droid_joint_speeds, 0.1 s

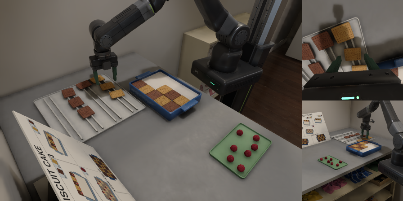R joints 6 57 63 0 60 85, 672 -127 900, 0 0 -100, -100 2 0, 72. Torso joints 487. Base. Camera 885 628 1419, -40 -66 -64, -87 49 4

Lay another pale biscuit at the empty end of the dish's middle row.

[-0.01, 0.08, 0.03, 0.00, -0.11, 0.01, 0.35, 0.001, 0.000, 0.000, 0.00]
